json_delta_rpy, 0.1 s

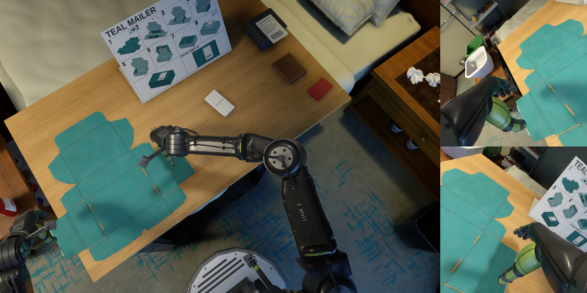R 630 -98 92, -13 11 -99, 99 1 -12, 96, tips 15 -10 124, 21 104 125, 4 105 125, -12 105 122, -28 103 103. L 613 319 124, -14 -4 -99, -99 1 14, 68, tips 15 -6 125, 21 -89 126, 4 -89 125, -12 -90 122, -28 -92 108. Base. Camera 264 -67 1125, 25 -18 -95, -58 -81 1

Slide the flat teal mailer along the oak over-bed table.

{"right": {"position": {"x": 0.6, "y": -0.4, "z": -0.3}}, "left": {"position": {"x": 14.3, "y": -3.4, "z": -12.9}, "rotation": {"roll": -0.2, "pitch": 0.6, "yaw": 0.0}, "grip": 0.73}}
